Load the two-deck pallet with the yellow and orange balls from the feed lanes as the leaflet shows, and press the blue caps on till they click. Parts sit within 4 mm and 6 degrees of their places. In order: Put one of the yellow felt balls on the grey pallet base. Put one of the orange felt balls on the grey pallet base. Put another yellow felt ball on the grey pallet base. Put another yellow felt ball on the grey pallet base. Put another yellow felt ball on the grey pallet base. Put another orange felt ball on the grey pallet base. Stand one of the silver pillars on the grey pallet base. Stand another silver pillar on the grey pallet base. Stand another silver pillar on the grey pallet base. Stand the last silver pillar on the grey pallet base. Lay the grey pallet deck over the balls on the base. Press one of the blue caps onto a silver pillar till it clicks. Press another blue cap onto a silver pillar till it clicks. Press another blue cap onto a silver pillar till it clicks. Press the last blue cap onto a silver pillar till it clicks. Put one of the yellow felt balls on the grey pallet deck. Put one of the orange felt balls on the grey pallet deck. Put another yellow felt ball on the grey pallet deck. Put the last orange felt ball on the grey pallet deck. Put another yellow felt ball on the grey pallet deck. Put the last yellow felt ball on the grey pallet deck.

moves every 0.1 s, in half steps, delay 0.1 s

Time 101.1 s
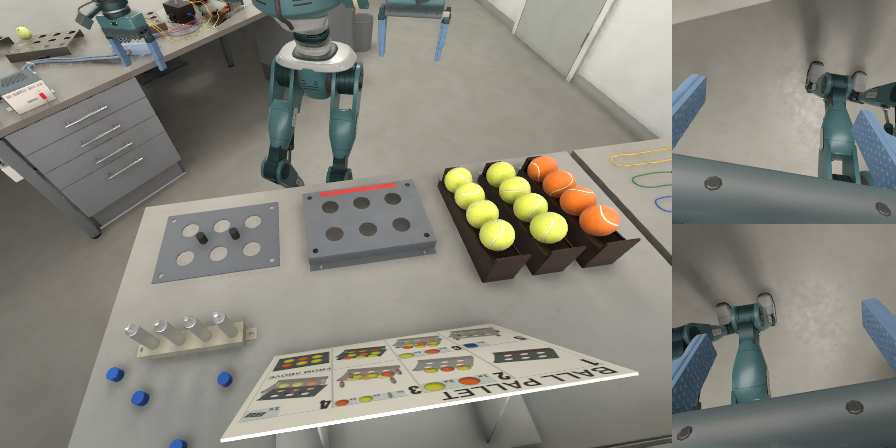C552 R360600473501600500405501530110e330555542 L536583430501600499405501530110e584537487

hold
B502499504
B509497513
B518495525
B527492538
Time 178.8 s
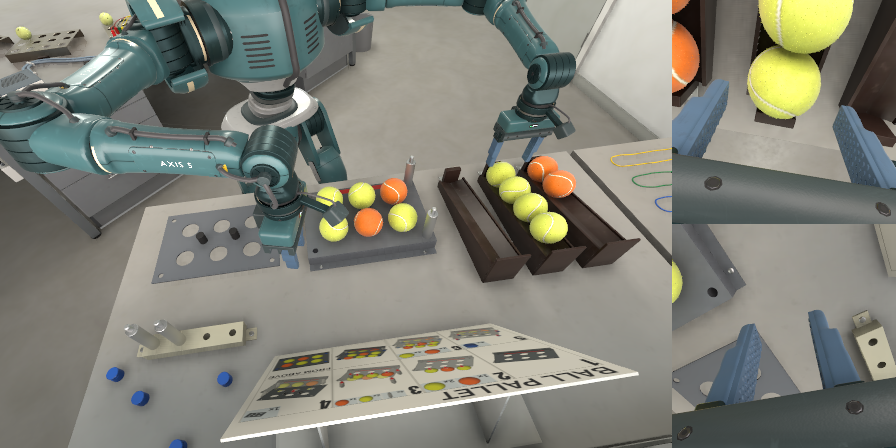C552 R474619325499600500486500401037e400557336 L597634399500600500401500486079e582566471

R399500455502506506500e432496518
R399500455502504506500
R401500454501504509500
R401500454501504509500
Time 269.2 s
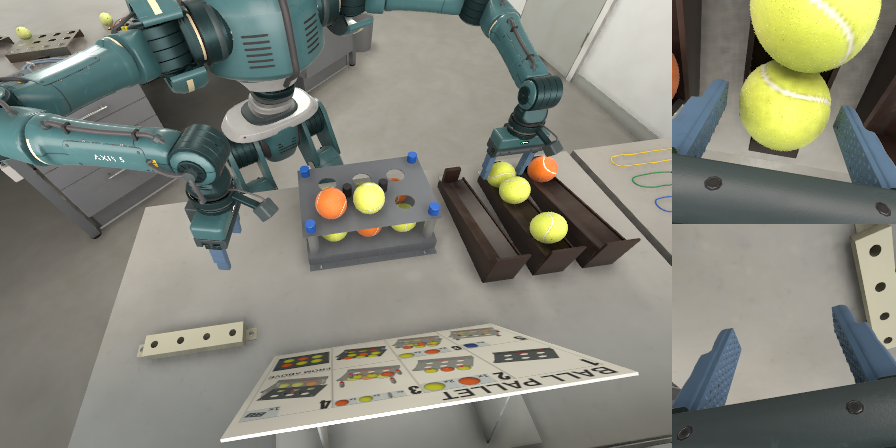C552 R445619331486599501496500400070e379557342 L597646400500600500401500486080e581571470

hold
hold
L500500500500500500475
hold
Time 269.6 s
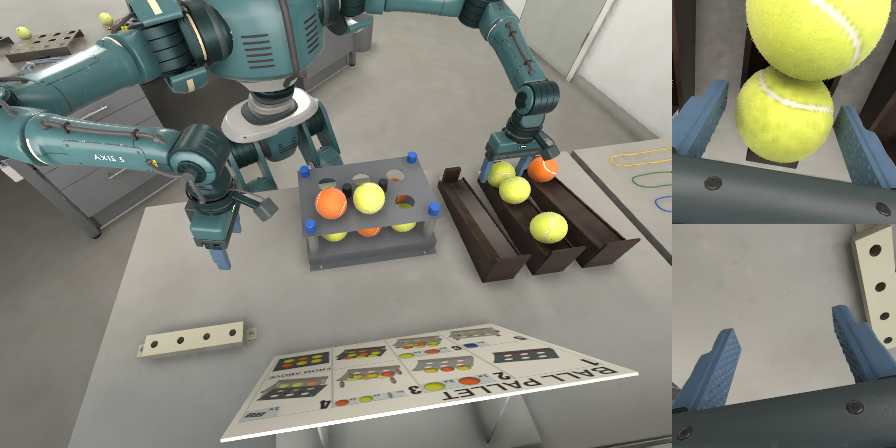C552 R445619331486599501496500400070e379557342 L597648400501600500401501486080e581572470

hold
hold
hold
hold
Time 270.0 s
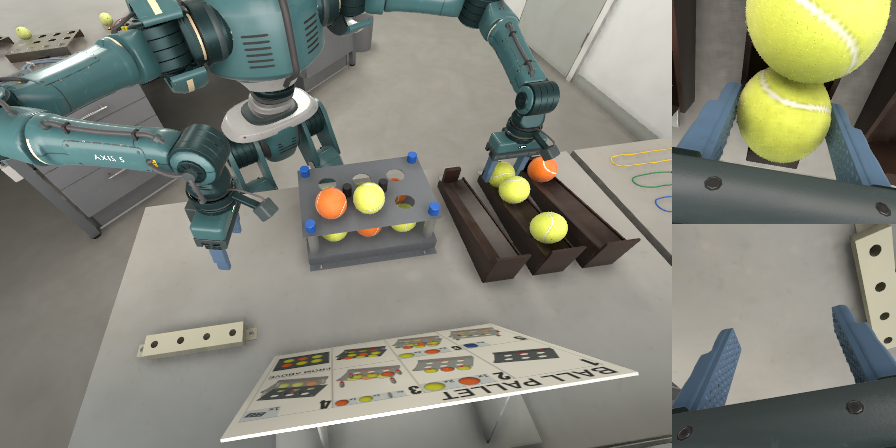C552 R445619331486599501496500400070e379557342 L597648400501600500401501486061e581572470

L500496500
L500486500
L500472500
L500456500
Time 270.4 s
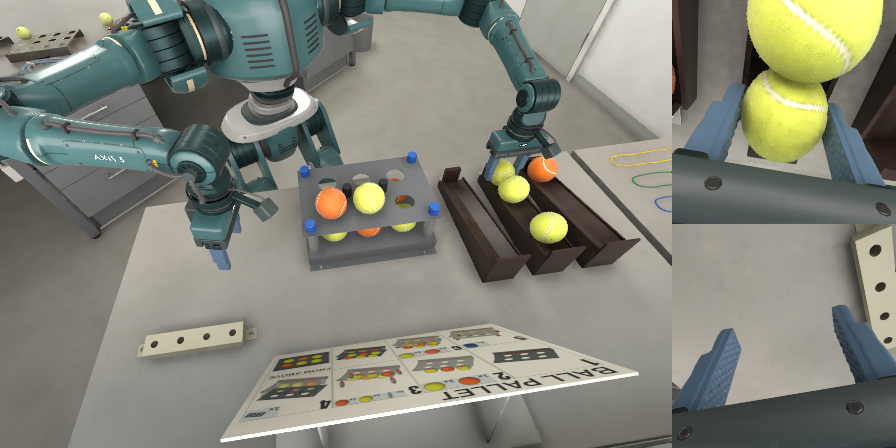C552 R445619331486599501496500400070e379557342 L597646400501600500401501486057e581572470

L499444498e503472508
Re500498500 L488446494500498500500
L472456488500494500500
L447462473500486500500
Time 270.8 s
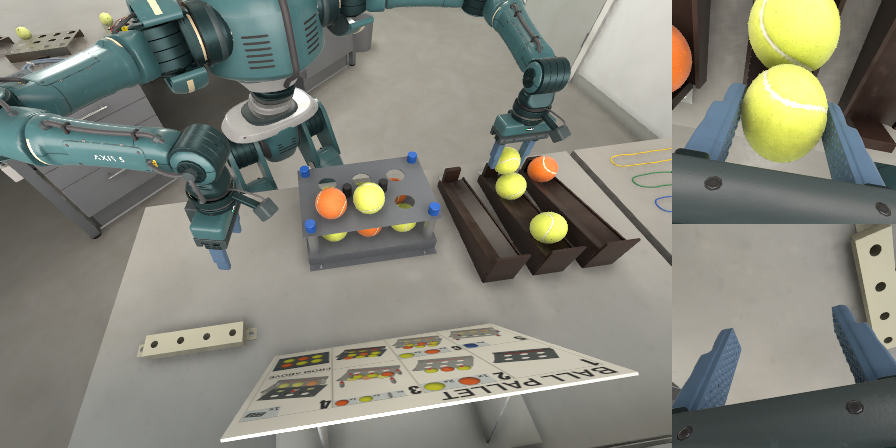C552 R445619331486599501496500400070e379557342 L595634399501600500401501485056e582567471

L427466461500478500500
L416470456500474500500
L411472455501472502500
L411474455501470502500
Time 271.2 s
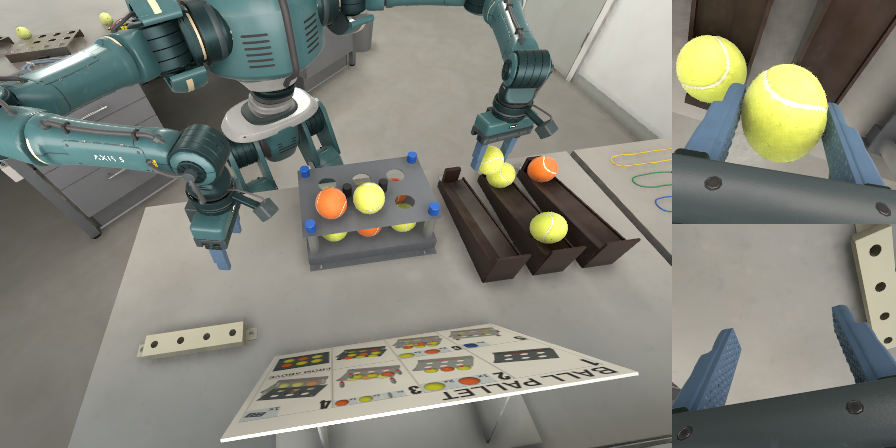C552 R445619331486599501496500400070e379557342 L579627390501600500405501469056e581564466

L409474453500470500500
L411474455500470500500e483486444
L412474454500470500500e479484442
L409476453500470500500e473488433
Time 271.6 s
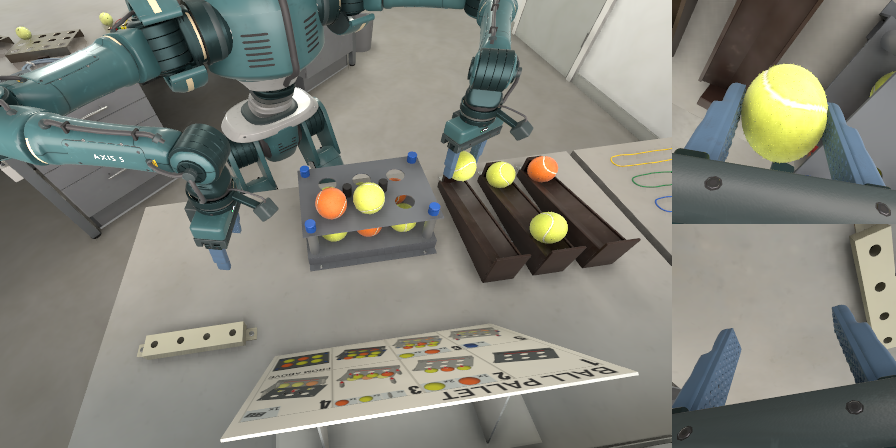C552 R445619331486599501496500400070e379556342 L559621380501600500415501448056e578562454

L411476455500470500500e469486434
L414478457498472501500
L420486461499474503500
L435492465499482503500
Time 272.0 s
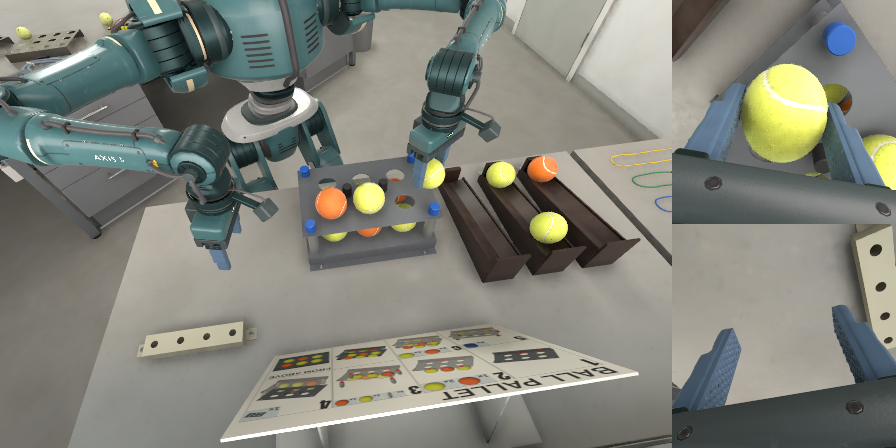C552 R445619331486599501496500400070e379557342 L540617370501600500428500430056e571559439

L450506474500492500500
L474526487
L492540496
L500538500
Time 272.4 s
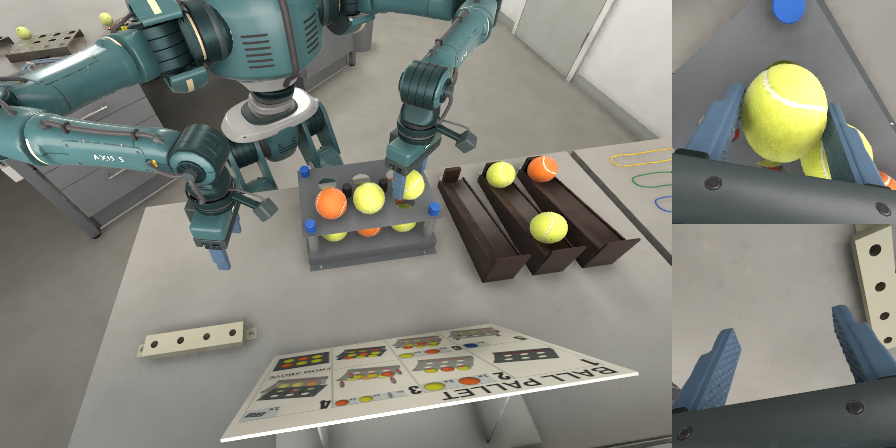C552 R445619331486599501496500400070e379557342 L531620365501600500433501426056e566560431

L502528499
hold
L500504500
hold
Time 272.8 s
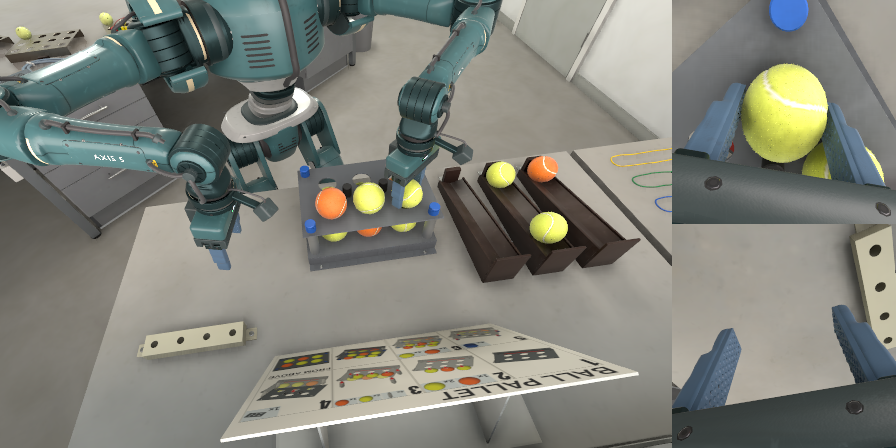C552 R445619331486599501496500400070e379557342 L531625365501600500433500426056e566564431

L501500502500498500500
hold
L500498500
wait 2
L500500500500500500517
hold
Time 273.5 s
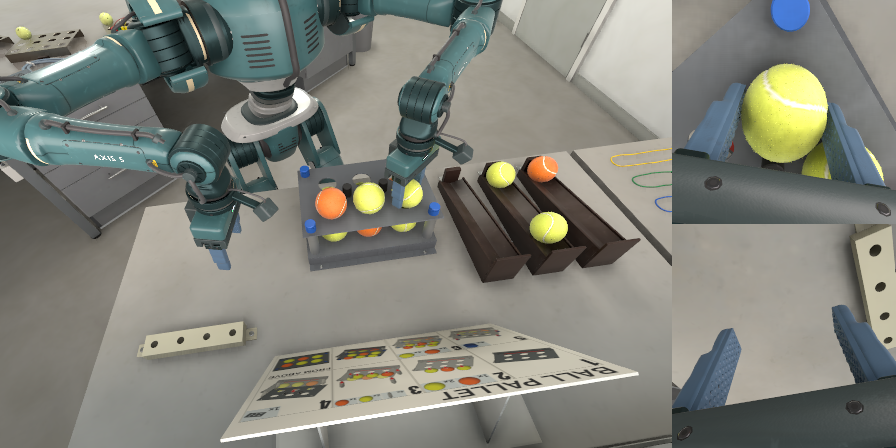C552 R445619331486599501496500400070e379557342 L531625365501600500433500426056e566564431

hold
hold
hold
hold
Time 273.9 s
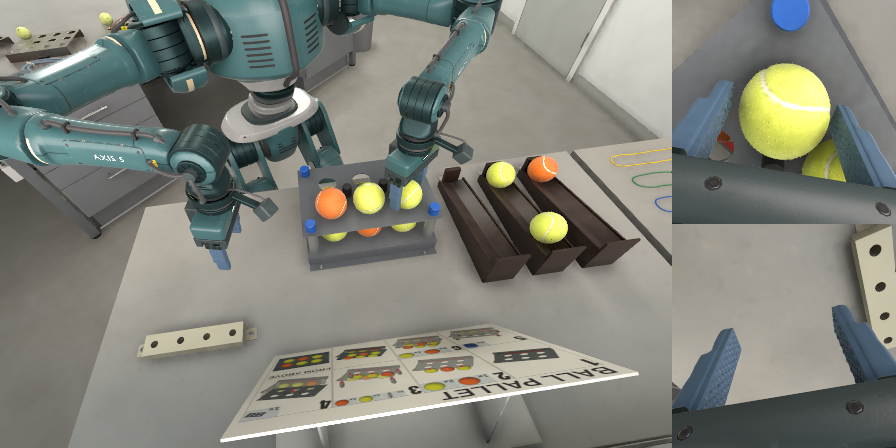C552 R445619331486599501496500400070e379557342 L531625365501600500433500426073e566564431

L500494500
L500480500
L503460501e501476502
L508438504500502500500e504460509
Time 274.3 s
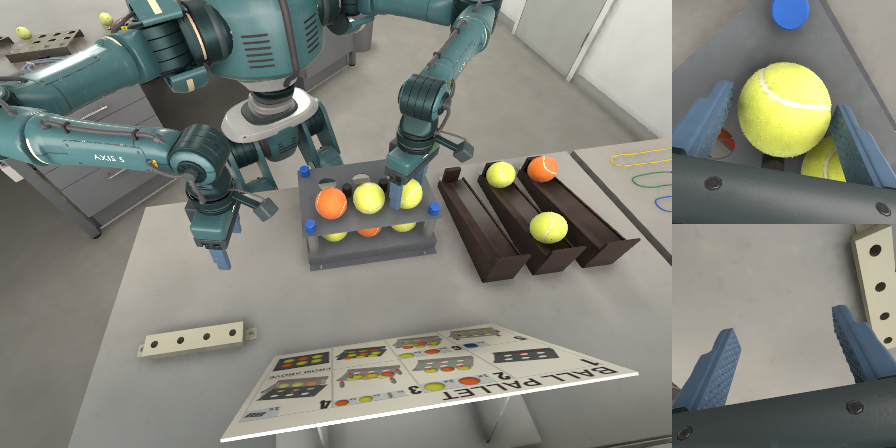C552 R445619331486599501496500400070e379557342 L531623365501600500433500426073e566563431

Re502500499 L528434512500506500507e512466521
L559446525500510500500e528476544
L586464533500514500500
L595484539500516500500
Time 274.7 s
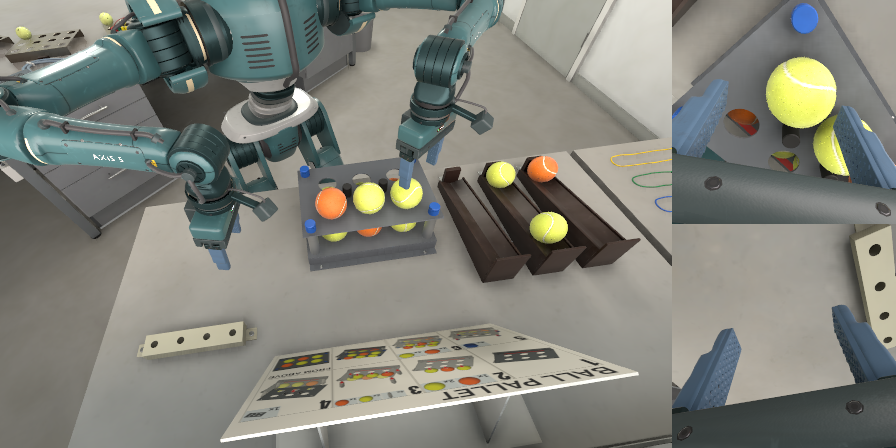C552 R445619331487599501496500400070e379556342 L538610368501600499430500429080e569555436

L599492538500518500500
L600498540502520499500
L600500540502520499500
L600500540500520500500e520502557
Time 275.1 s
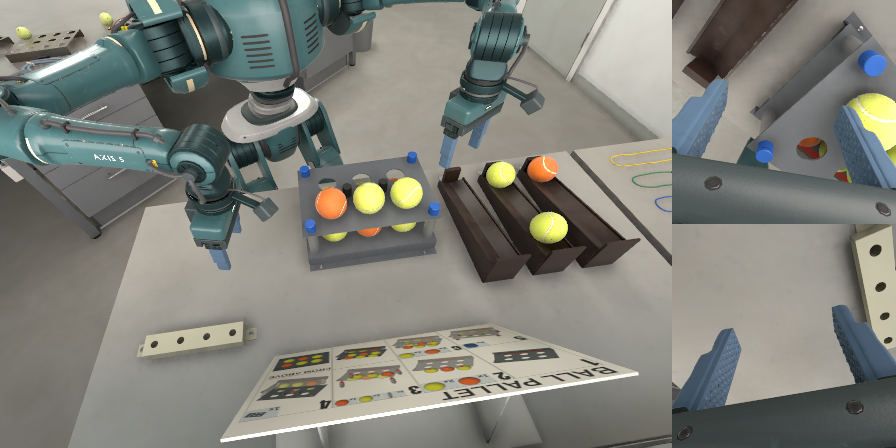C552 R445619331486599501496500400070e379557342 L559607376500600500421500439080e576556449

L599500541500520500500e515498550
L598500540502520499500e511498544
L599500538502520499500
L599500538500520500500
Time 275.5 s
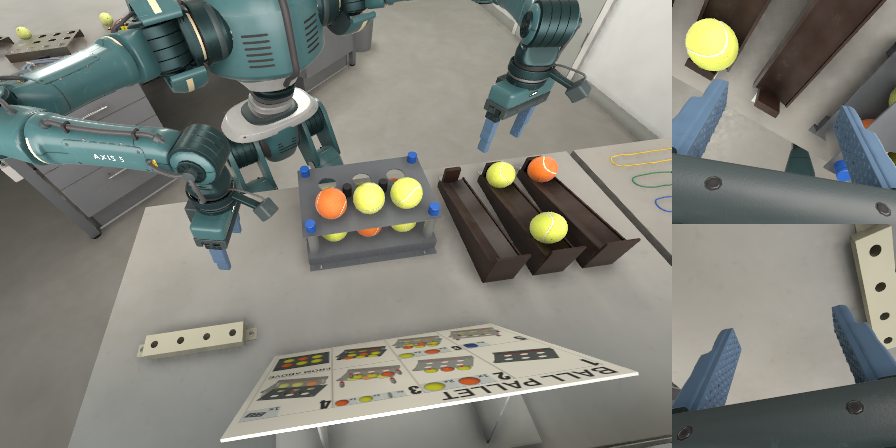C552 R445619331486599501496500400070e379557342 L581607386500600500412500452080e580557461

L600502540500520500500
L599502541499520498500
L598512540499520498500
L593528536500520500500
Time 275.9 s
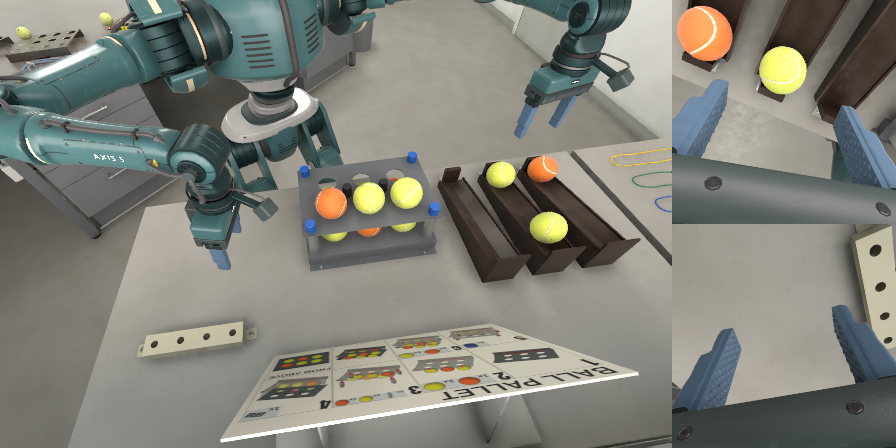C552 R445619331486599501496500400070e379557342 L603608395500600500406500466080e581558466

L580552532502520499500e500516493
L563576525501520497500e500524490
L542584515499516498500e499528491
L523582509499512498500e499532491
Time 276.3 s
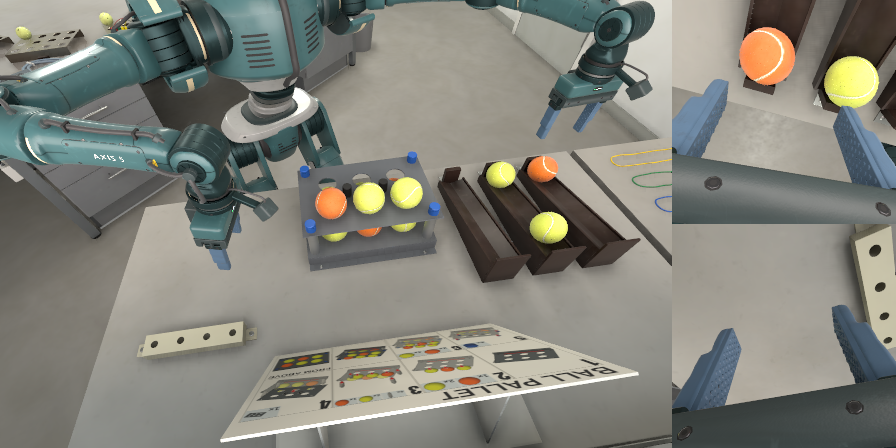C552 R445619331486599501496500400070e379556342 L621618402500600500402500480080e581562465

L509566503
L503544501500502500500
L500522500
L499508498
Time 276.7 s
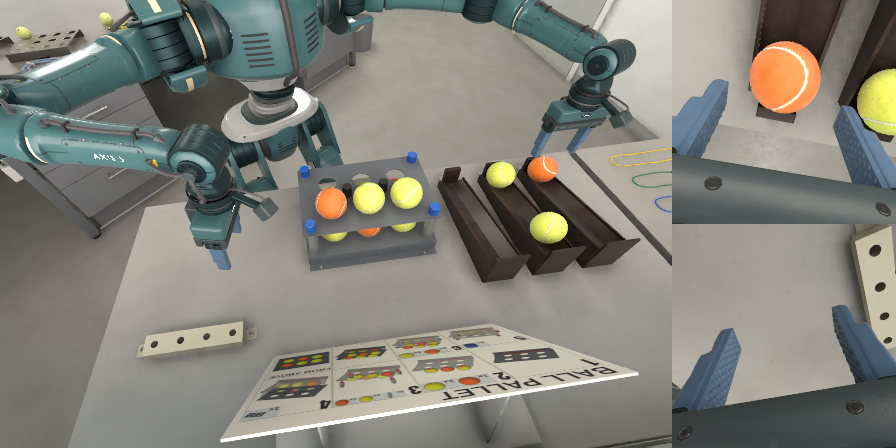C552 R445619331486599501496500400070e379556342 L625633404500600500401500486080e580568463

hold
hold
L500512500
L500528500
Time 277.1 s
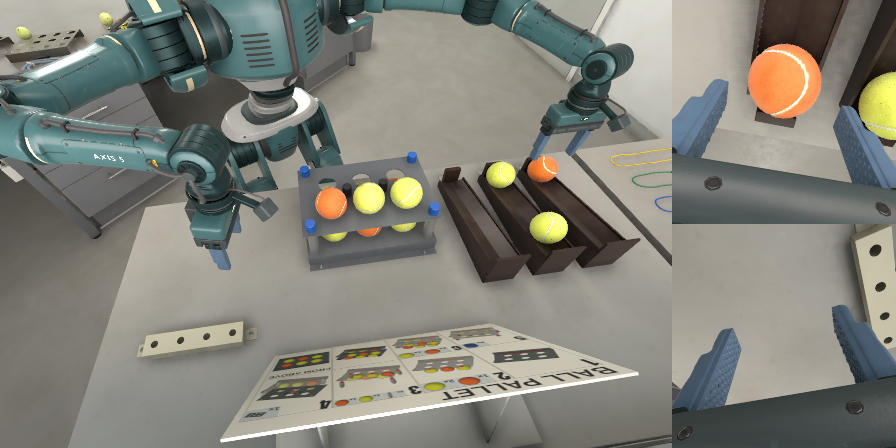C552 R445619331486599501496500400070e379556342 L624634403500600500401500486080e580569463

L499548498
L499560498499502498500
L500550500
L501530502
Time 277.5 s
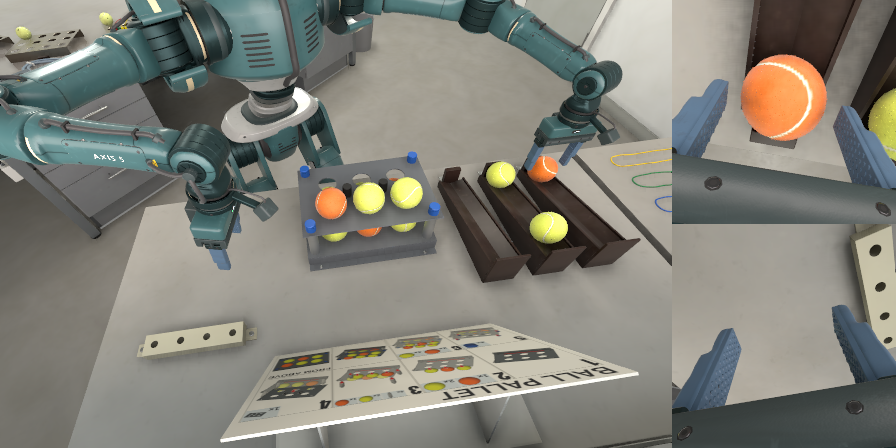C552 R445619331486599501496500400070e379556342 L624643403500600500401500487080e580573462

L500514500
hold
hold
L500500500502500499475
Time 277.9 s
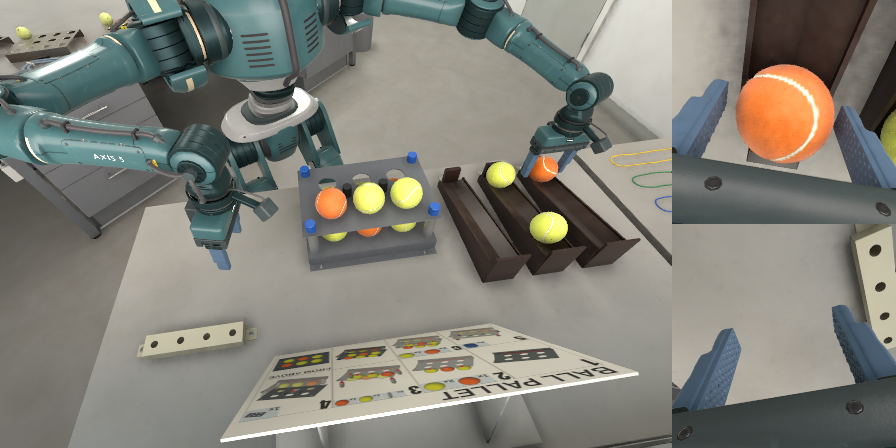C552 R445619331486599501496500400070e379556342 L624648403501600500401501487080e579575461

hold
hold
hold
L500496500
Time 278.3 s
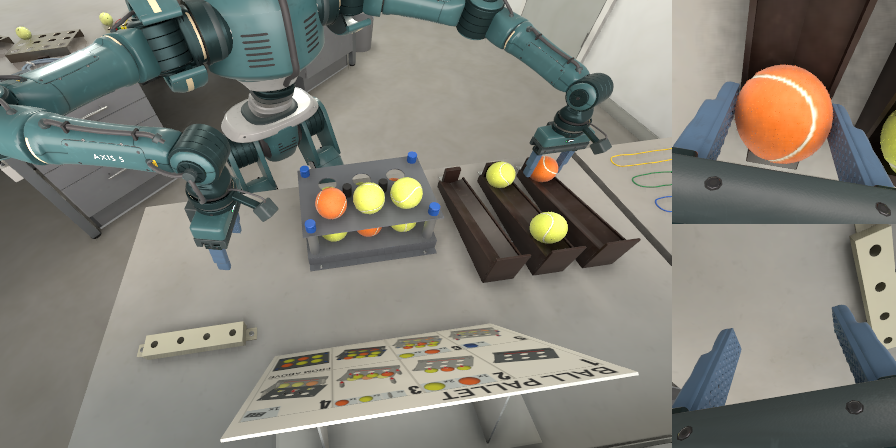C552 R445619331486599501496500400070e379556342 L624648403501600500401501487063e579575461

L500486500
L500470500
L499442498
L494420499e509460516
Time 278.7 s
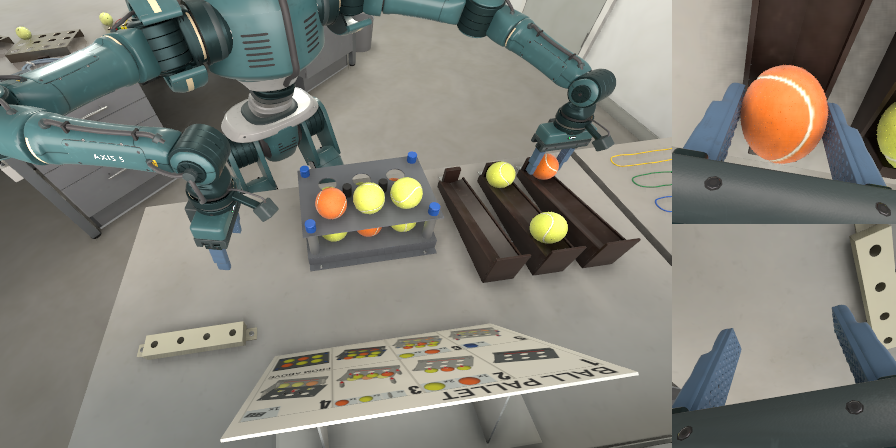C552 R445619331486599501496500400070e379556342 L624644403501600500401501487057e579574462

L476412497e508454529
L454414493
L429434488
L409456485
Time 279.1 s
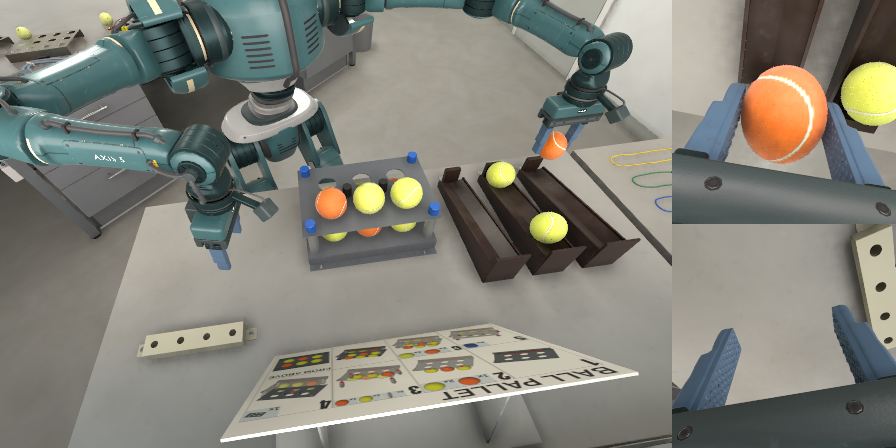C552 R445619331486599501496500400070e379557342 L619626402501600500401501487057e581565467

L398476483
L394488483
L394492483e499490503
L393494482
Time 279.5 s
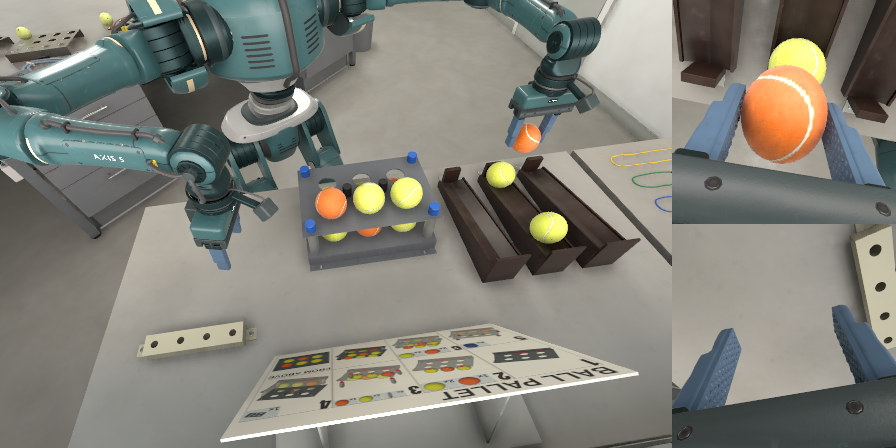C552 R445619331486599501496500400070e379557342 L598619399502600500401502487057e582563472

L394494481
L393496482
L395494482
L395494482e494492463
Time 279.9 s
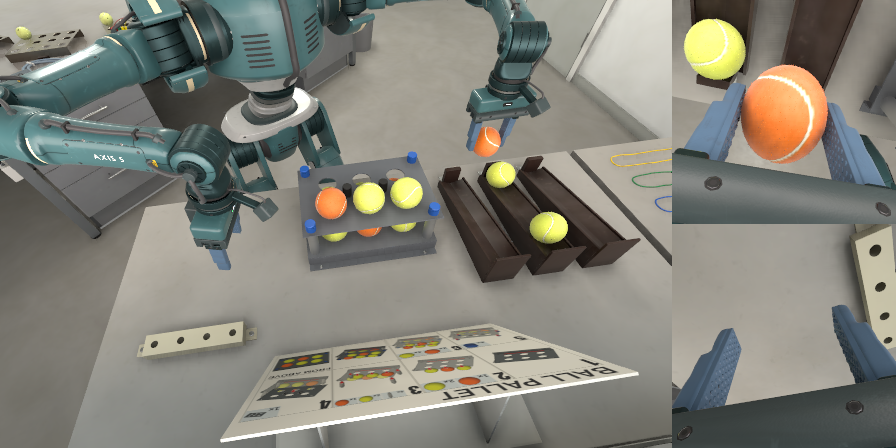C552 R445619331486599501496500400070e379556342 L575618395502600500401502487057e581561469

L394494483
L395494482
L395494482
L393494482
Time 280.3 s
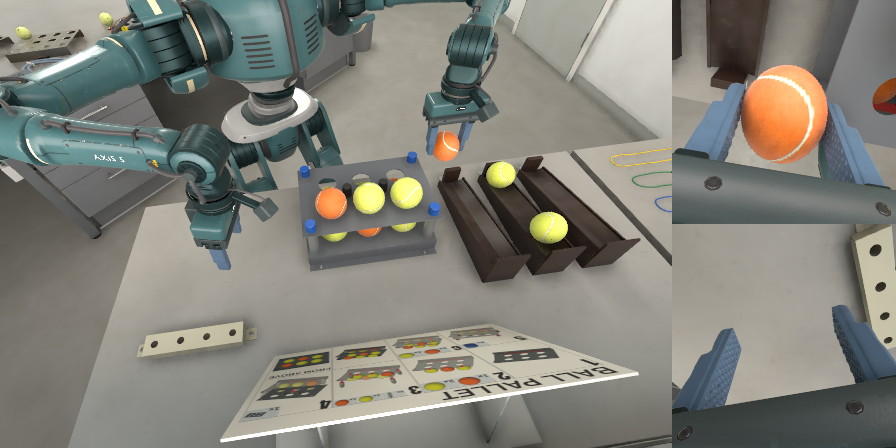C552 R445619331486599501496500400070e379557342 L551617391502600500401502487057e580560460

L393492482e476492434
L395494482e468488429
L398496483
L401500483
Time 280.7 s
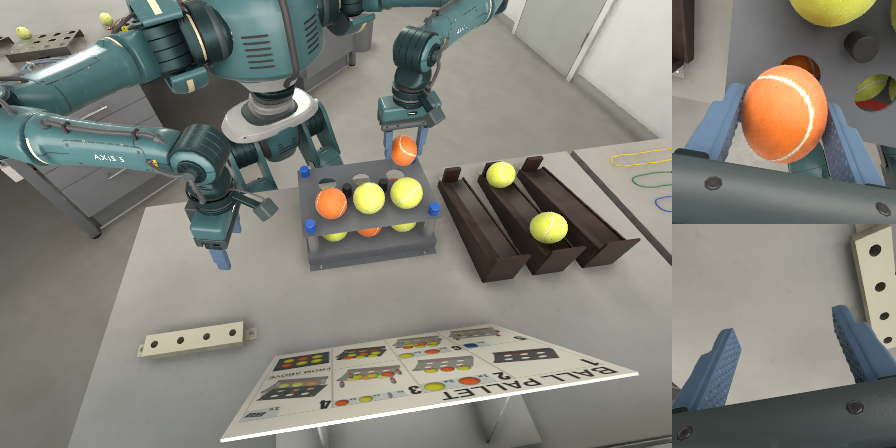C552 R445619331486599501496500400070e379557342 L528615386501600500401501487056e574559445

L418506486
L440516490
L467530494
L489542498
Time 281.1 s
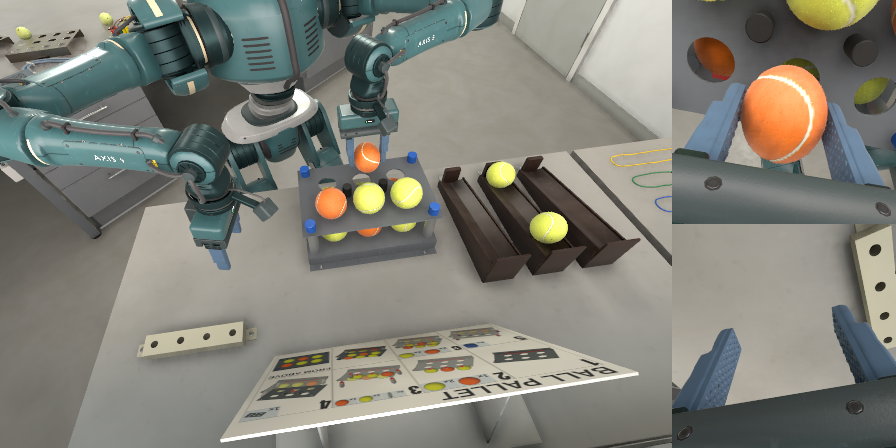C552 R445619331486599501496500400070e379557343 L510617383501600500401501487056e566559431

L500540500
L500528500
L500514500
hold
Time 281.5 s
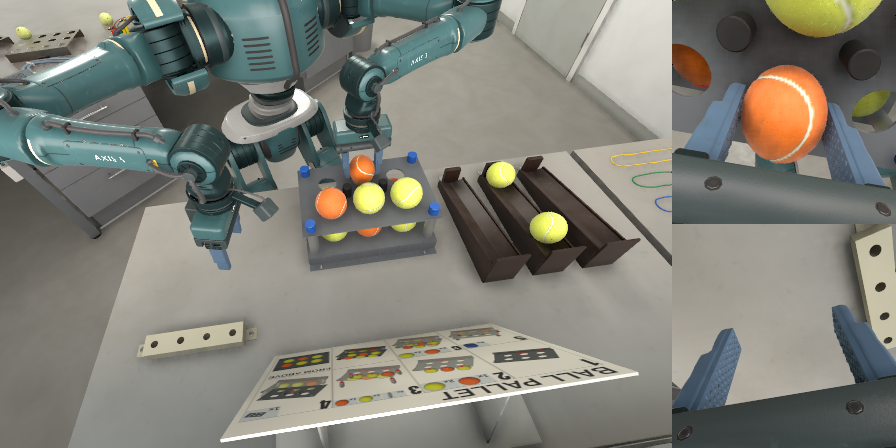C552 R445619331486599501496500400070e379557342 L508625383501600500401501487056e565564430

hold
hold
L500500500500500500517
hold
hold
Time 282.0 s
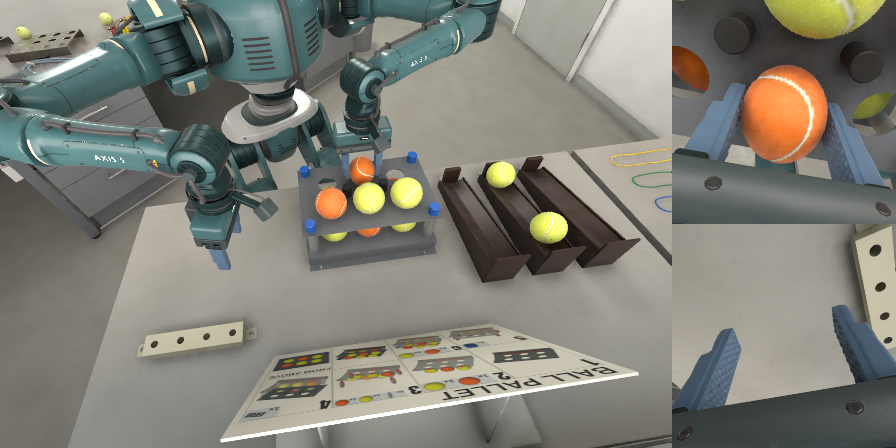C552 R445619331486599501496500400070e379557343 L508625383501600500401501487058e565564430

hold
hold
hold
L500492500
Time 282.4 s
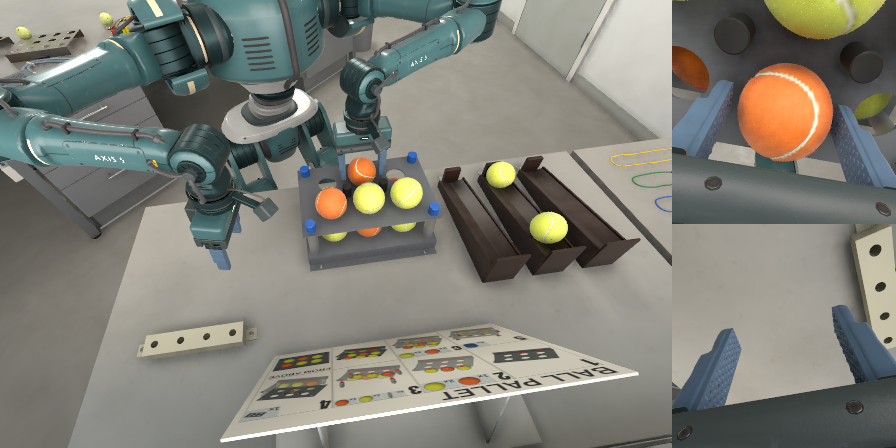C552 R445619331486599501496500400070e379557342 L508625383501600500401501487073e565564430

L500480500
L504460502
L511438502
L532434505500500500506
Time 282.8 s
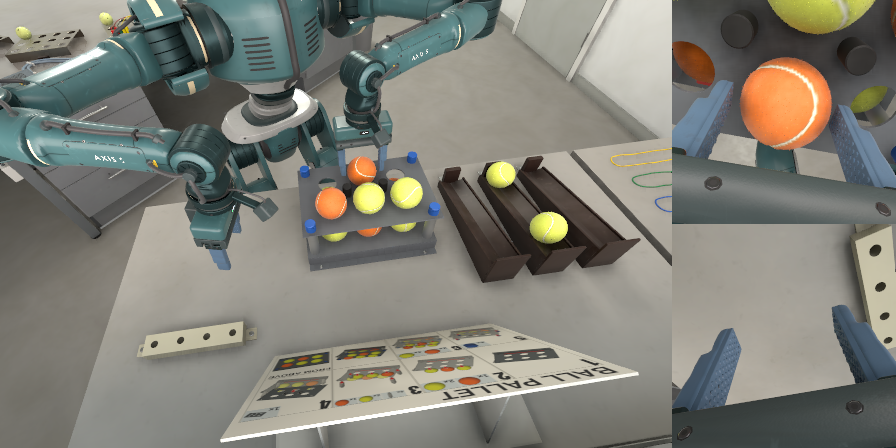C552 R445619331486599501496500400070e379557342 L508621383501600500401501487073e566562431

L564446512
L589464516
L603480519
L607492518e535496575
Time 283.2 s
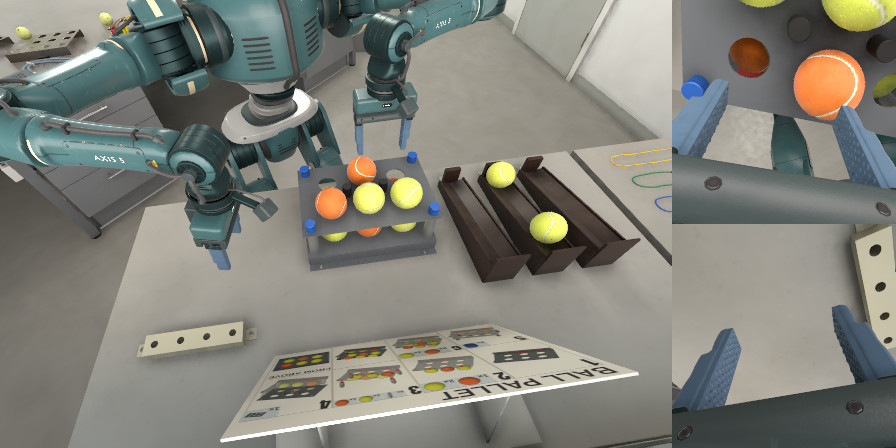C552 R445619331486599501496500400070e378557343 L521609385501600499401501487079e572557440

L607500518
L607500518
L607500518
L606500519
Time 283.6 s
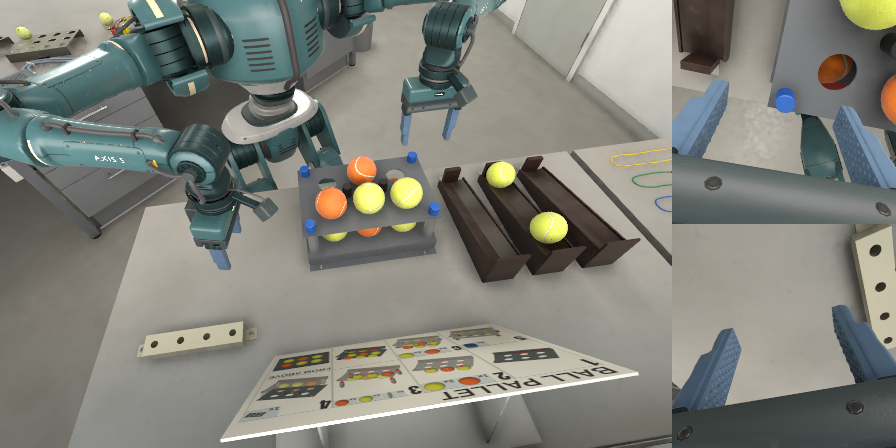C552 R445619331486599501496500400070e378558343 L545608390501600500401500487079e579558457

L605500518
L605500518e508502543
L606500519e505498535
L603512519e503500529
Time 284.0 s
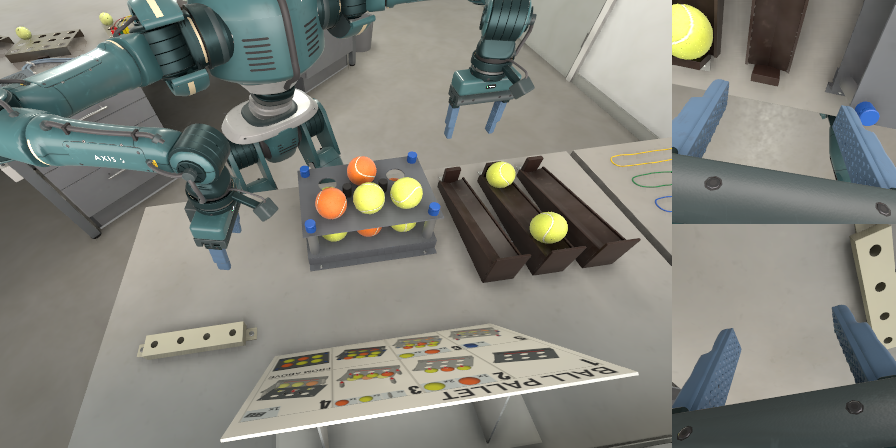C552 R445619331486599501496500400070e378557343 L568608394500600500401500487079e581559468

L599528517
L587550513
L568574511
L546584507
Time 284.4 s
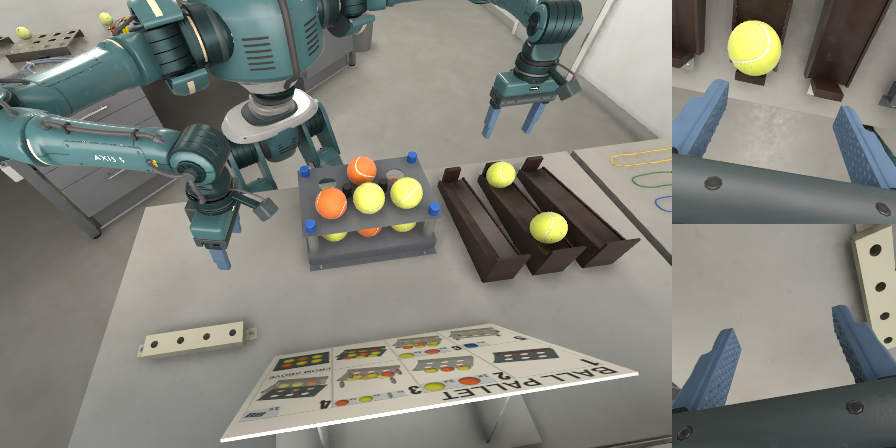C552 R445619331486599501496500400070e378557343 L590614398500600500401500487079e582561472

L525582505
L511566502
L504544499
L500522500
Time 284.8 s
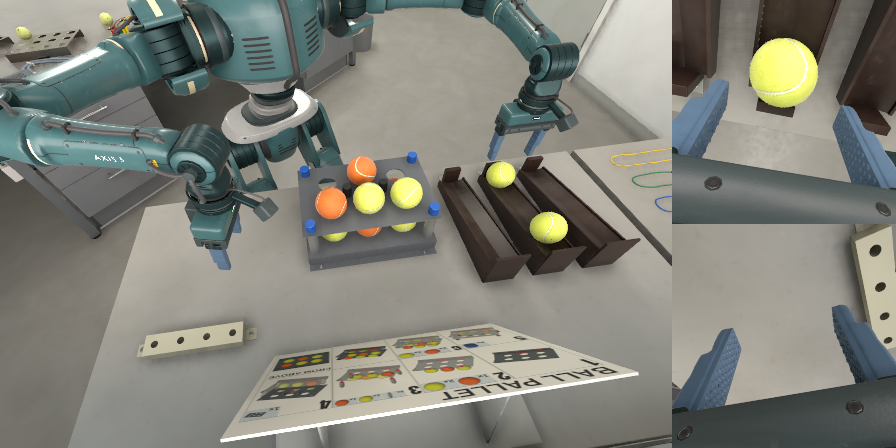C552 R445619331486599501496500400070e378557343 L597631400501600500401501487079e582568472

L499508498
hold
hold
hold
